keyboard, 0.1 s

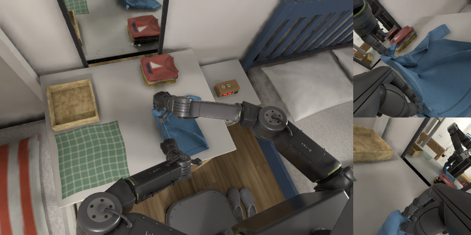R 41 828 403, -9 100 0, -55 -5 84, 1, tips 13 27 105, 22 40 105, 5 42 106, -9 36 47, -18 35 43. L 105 869 226, -1 100 2, 25 2 -97, 0, tips 12 -29 105, 14 -41 105, 5 -38 53, -8 -36 47, -18 -35 43. Base. Camera 1748, 14 91 39, 99 -15 0

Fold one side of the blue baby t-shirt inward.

R> a1 x1 L> s1
